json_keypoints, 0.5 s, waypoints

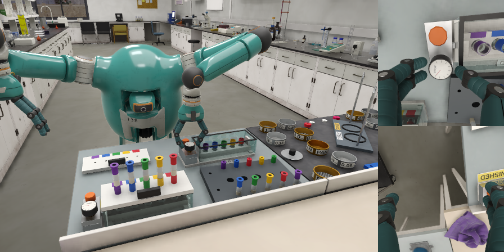R 553 -316 237, 1 0 -100, 0 100 0, 126, tips 0 -75 146, 12 74 147, -12 74 147. L 414 171 92, 0 -3 -100, -3 100 -3, 42, tips 0 30 145, 12 -29 147, -12 -29 147. Camera 1217 45 527, -90 14 -41, 15 99 1
{"right": {"points": [552.3, -316.1, 357.0, 553.2, -388.8, 236.9, 553.0, -242.7, 237.3], "thumb": [0.0, -74.9, 145.6], "index": [11.5, 73.6, 146.7], "middle": [-11.5, 73.6, 146.7]}, "left": {"points": [414.7, 175.2, 212.3, 413.5, 201.9, 91.3, 415.2, 140.3, 93.4], "thumb": [0.0, 29.8, 145.3], "index": [11.5, -28.7, 146.8], "middle": [-11.5, -29.3, 147.1]}}

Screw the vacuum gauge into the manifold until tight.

{"right": {"points": [552.3, -316.0, 357.0, 553.2, -388.8, 236.8, 553.0, -242.7, 237.2]}, "left": {"points": [415.2, 174.8, 211.0, 414.0, 190.5, 90.5, 414.5, 151.8, 91.7], "thumb": [0.0, 23.4, 145.8], "index": [11.5, -21.7, 146.8], "middle": [-11.5, -21.2, 147.1]}}
